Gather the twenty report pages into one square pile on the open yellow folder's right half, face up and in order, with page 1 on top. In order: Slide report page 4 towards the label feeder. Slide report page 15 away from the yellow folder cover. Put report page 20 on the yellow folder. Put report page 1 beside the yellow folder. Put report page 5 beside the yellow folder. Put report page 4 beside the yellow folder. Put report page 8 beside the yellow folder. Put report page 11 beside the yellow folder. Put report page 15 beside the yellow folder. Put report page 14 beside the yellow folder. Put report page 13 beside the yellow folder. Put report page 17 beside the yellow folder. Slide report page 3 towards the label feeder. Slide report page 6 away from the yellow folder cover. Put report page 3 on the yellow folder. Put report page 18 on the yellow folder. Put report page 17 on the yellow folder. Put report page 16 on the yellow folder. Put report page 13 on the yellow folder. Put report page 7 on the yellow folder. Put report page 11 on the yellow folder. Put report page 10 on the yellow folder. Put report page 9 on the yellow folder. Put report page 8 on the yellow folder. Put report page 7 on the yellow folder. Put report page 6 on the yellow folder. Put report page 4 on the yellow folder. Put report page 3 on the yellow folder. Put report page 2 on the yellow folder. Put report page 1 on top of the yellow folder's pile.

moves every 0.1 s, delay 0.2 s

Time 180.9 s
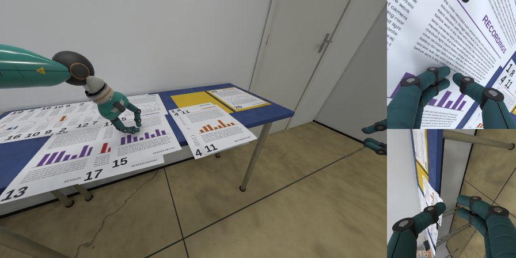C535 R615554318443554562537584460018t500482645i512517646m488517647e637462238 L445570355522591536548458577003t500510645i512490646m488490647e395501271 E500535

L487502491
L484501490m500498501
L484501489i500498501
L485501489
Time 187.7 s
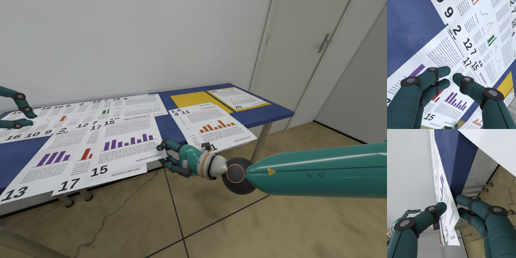C535 R476574324418526552522597486013t500485645i512515646m488514647e584522269 L385546330517587547530450581003t500510645i512490647m488490647e362471233 E500535

Rt500505500i500496500m500495500
Rt500505500i500496500m500495500
Rt500505500i500496500m500495500
Rt500505500i500496500m500494500
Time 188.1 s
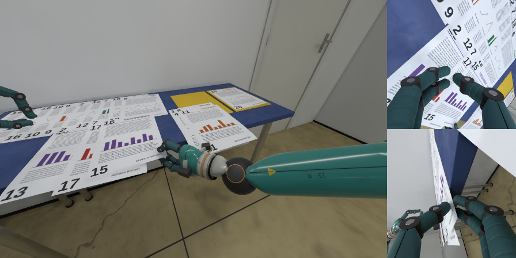C535 R476574324418526552522597486002t500491645i512510646m488509647e584522269 L385546330517587547530450581003t500510645i512490647m488490647e362471233 E500535

Rt500506499i500495500m500494499
Rt500502499i500495500m500493499
Ri500494500m500496499
Rt500504498i500495499m500496498
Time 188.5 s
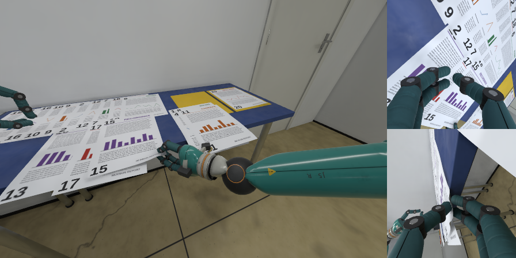C535 R476574324418526552522597486000t500493647i512508647m488506648e584522269 L385546330517587547530450581003t500510645i512490647m488490647e362471233 E500535

Rt500508497i500497498m500495497
R500497500
R498486501499500498500e502479517
R497474502497500495500e501459532
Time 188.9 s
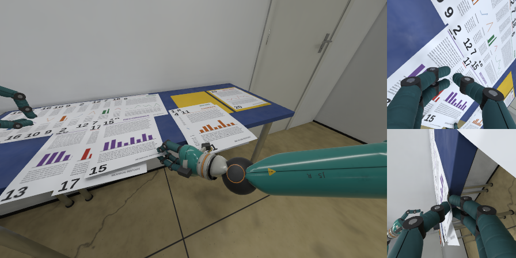C535 R476574324418526552522597486000t500491647i512505648m488505648e585522269 L385546330517587547530450581003t500510645i512490647m488490647e362471233 E500535

R494465504496500494500e498450535
R490459506496500494500
R486452509497500495500
R484449511498500497500
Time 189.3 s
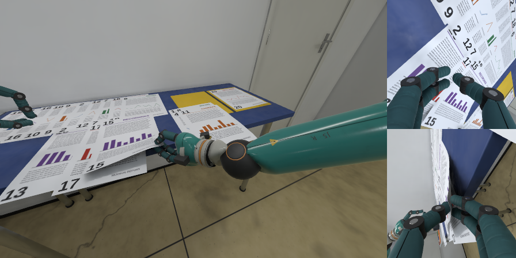C535 R475564324420532551527595483000t500493647i512507647m488506648e585508280 L385546330517586547530450581003t500510645i512490647m488490647e362471233 E500535

R482449511
R481449511500500501500
R481449512501500503500
R483450515502500504500
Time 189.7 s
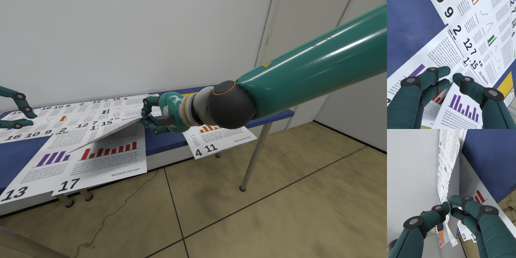C535 R468542329422538550532593480000t500493647i512507647m488506648e579483291 L385546330517587547530450581003t500510645i512490647m488490647e362471233 E500535

R484450517503500504500
R484451518504500505500
R487452519504500506500
R495454521503501506500
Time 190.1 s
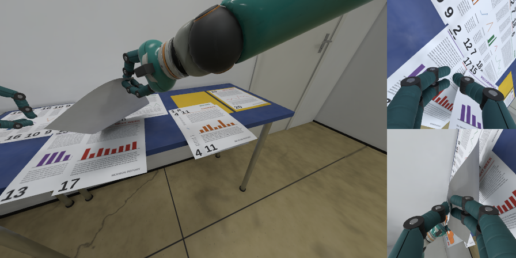C535 R460520335420532551527595483000t500493647i512507647m488506648e574469294 L385546330517587547530450581003t500510645i512490647m488490647e362471233 E500535

R505456523503502505500
R516459526503503504500
R525465527503503504500
R533472526502504503500
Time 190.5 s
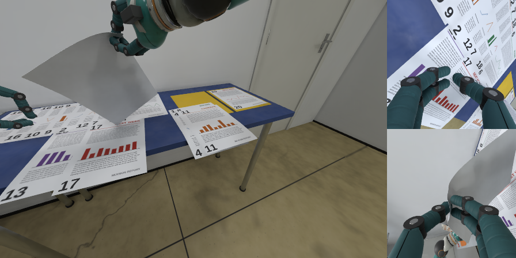C535 R458499344419523553519597487000t500493647i512507647m488506648e574461294 L385546330517587547530450581003t500510645i512490647m488490647e362471233 E500535

R540482524501504502500
R545491521501504501500
R549499519501504500500
R551501519500504500500
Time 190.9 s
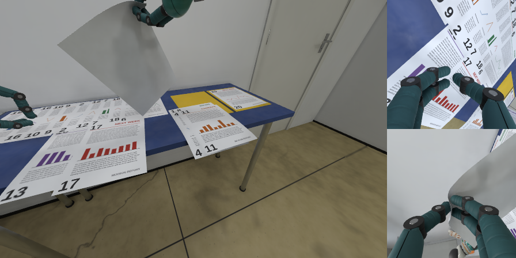C535 R472487356421518559514598489000t500493647i512507647m488506648e584456291 L385546330517586547530450581003t500510645i512490647m488490647e362471233 E500535

R552501519500504501500
R552501519500504500500
R551501519500504500500
R551499519500504500500
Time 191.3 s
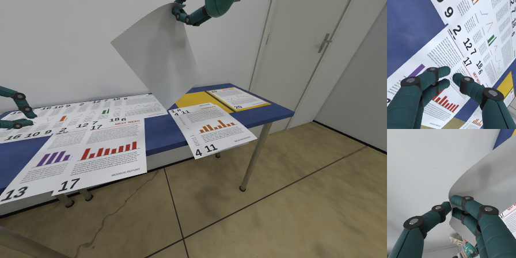C535 R494486365425517563513599489000t500493647i512507647m488506648e598459285 L385546330517586547530450581003t500510645i512490647m488490647e362471233 E500535

R552501519500505500500
R551500519501505500500
R551501518500504500500
R551501519500504500500
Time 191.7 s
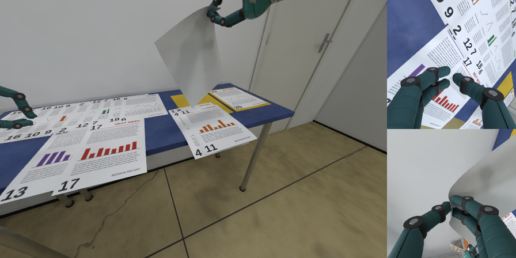C535 R517486374429517568512598488000t500493647i512507647m488506648e608463279 L385546330517586547530450581003t500510645i512490647m488490647e362471233 E500535

R551501519500504500500
R551501519500504500500
R543500516500504500500
R522501508
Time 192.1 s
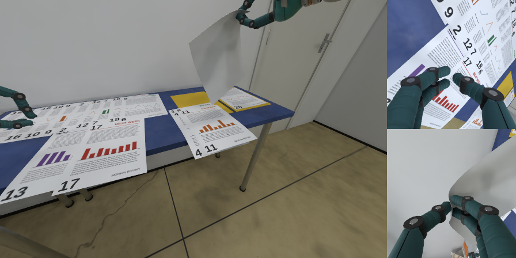C535 R540487382433517573512598487000t500493647i512507647m488506648e614468274 L385546330517587547530450581003t500510645i512490647m488490647e362471233 E500535

R505500502
L499500500
hold
hold
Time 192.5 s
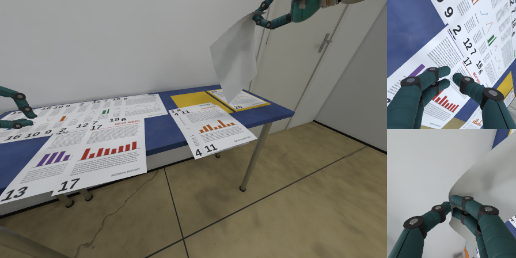C535 R552487386436517575511598487000t500493647i512507647m488506648e616470273 L385546330517587547530450581003t500510645i512490647m488490647e362471233 E500535

hold
hold
R499500500
hold
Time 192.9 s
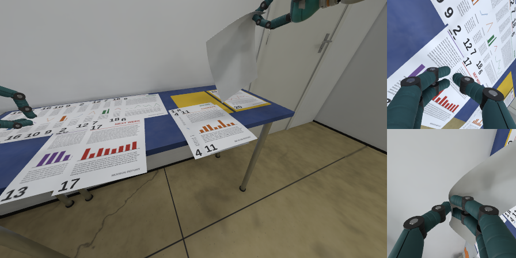C535 R551487386436517575511598487000t500493647i512507647m488506648e616470273 L385546330517587547530450581003t500510645i512490647m488490647e362471233 E500535

hold
hold
hold
hold
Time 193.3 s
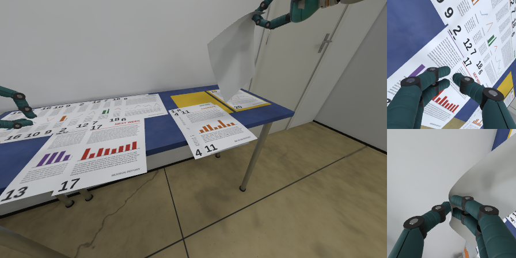C535 R551487386436517575511598487000t500493647i512507647m488506648e616470273 L385546330517587547530450581003t500510645i512490647m488490647e362471233 E500535

hold
hold
hold
B500500503
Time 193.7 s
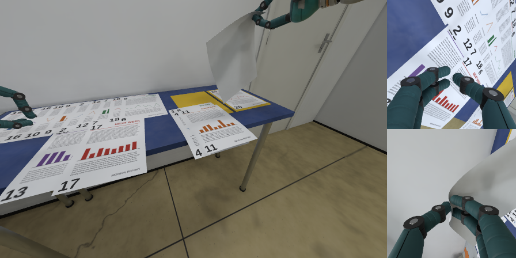C535 R551487386436517575511598487000t500493647i512507647m488506648e616470273 L385546330517587547530450581003t500510645i512490647m488490647e362471233 E500535

B502502515
B505505533
B507507548
B508508557
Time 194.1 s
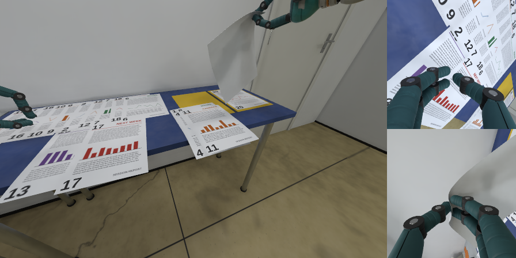C535 R551487386436517575511598487000t500493647i512507647m488506648e615470273 L385545330517587547530450581003t500510645i512490647m488490647e362471233 E500535

B508508558
B507506550
B506504536
B503502518
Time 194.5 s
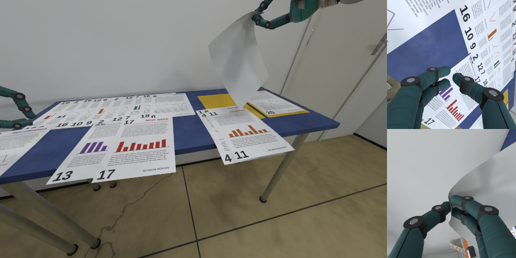C535 R551487386436517575511598487000t500493647i512507647m488506648e616470273 L385546330517587547530450581003t500510645i512490647m488490647e362471233 E500535

hold
hold
hold
hold
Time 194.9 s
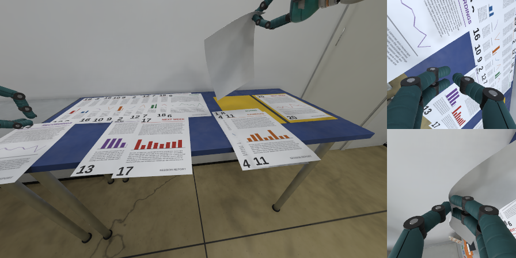C535 R551487387436518575511598487000t500493647i512507647m488506648e616470273 L385546330517586547530450581003t500510645i512490647m488490647e362471232 E500535

hold
hold
hold
hold
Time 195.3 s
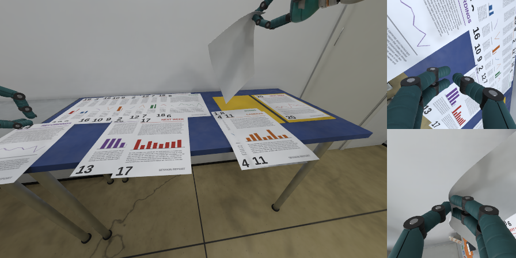C535 R551487386436517575511598487000t500493647i512507647m488506648e616470273 L385546330517587547530450581003t500510645i512490647m488490647e362471233 E500535

hold
R509517490499500499500 L521502509499501500500
R518533480 L543503517499503501500
R525537476497500498500 L551503521499504501500
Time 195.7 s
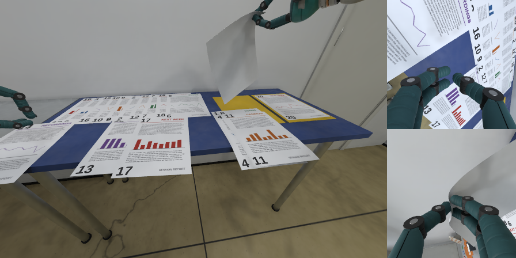C535 R551487386436517575511598487000t500493647i512507647m488506648e616470273 L385546330517587547530450581003t500510645i512490647m488490647e362471233 E500535

R526533473496500496500 L551501521499504501500
R526530471495500495500 L550503520499503501500
R526530471494500495500 L549503520499503500500
R527530471494500495500 L549503521499503500500
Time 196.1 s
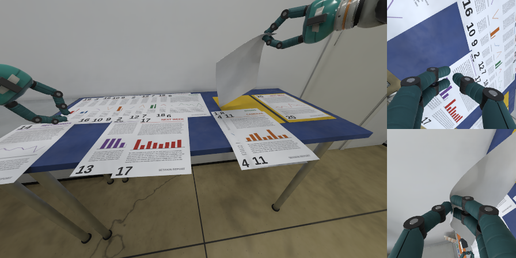C535 R561502376437523574515597483000t500493647i512507647m488506648e624476263 L405547338518588545534452581003t500510645i512490647m488490647e367481244 E500535

R527531471494500495500 L550503521499503501500
R526532472494499496500 L550504520498503501500
R526532472494499495500 L550503521499504501500
R525533473494500495500 L549503521499504501500
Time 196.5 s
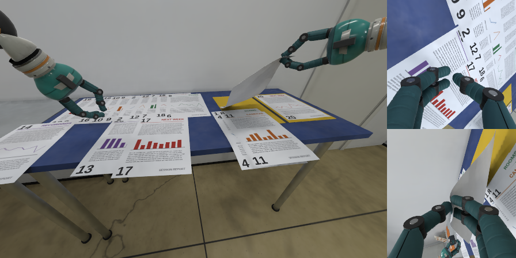C535 R573516363440534572522594474000t500493647i512507647m488506648e631475252 L428549348520589542538454580003t500510645i512490647m488490647e378489259 E500535

R524534475494500495500 L549503520499503501500
R523537476494500495500 L550503520499503500500
R522538478494500495500 L549503521499503500500
R519540479493500494500 L550503521499503501500
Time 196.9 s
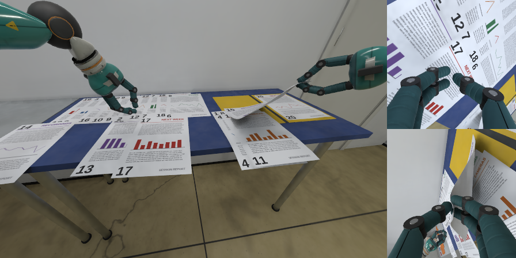C535 R584531351442545568529589466000t500493647i512507647m488506648e635476244 L450550357521590539543456579003t500510645i512490647m488490647e394494274 E500535

R517541481493500494500e500503499 L546503519499503501500
R516540484493500494500 L528502511
R513538487493500494500 L509501503
R510535488493500494500 L500500500
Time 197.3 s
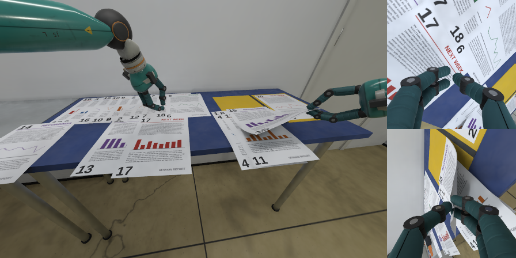C535 R593549342446556563536583457000t500493647i512507647m488506648e636478241 L471552366522591536547458577003t500510645i512490647m488490647e414495285 E500535

R509529491494500495500
R506516495
R502505498499500499500
R500500500
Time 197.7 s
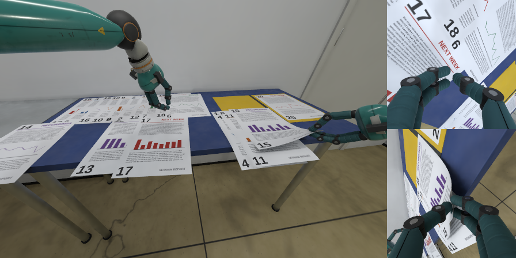C535 R598564336451566557543575450000t500493647i512507647m488506648e635481243 L474552367522591536548458577003t500510645i512490647m488490647e417495286 E500535

hold
hold
hold
L500500501
